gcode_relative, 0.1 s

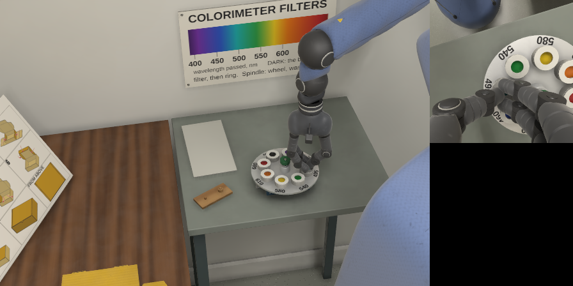R 596 -90 82, 0 0 -100, 64 77 0, 0, tips 0 -7 175, 15 5 177, -15 5 177. Camera -438 681 1226, 69 -33 -64, -47 -88 -5

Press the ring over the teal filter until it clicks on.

G91 G1 X-2.7 Y5.5 Z2.1 A-0.1 B-0.5 C0.7 S0.0
M100 (thumb) 0.0 -2.4 1.2
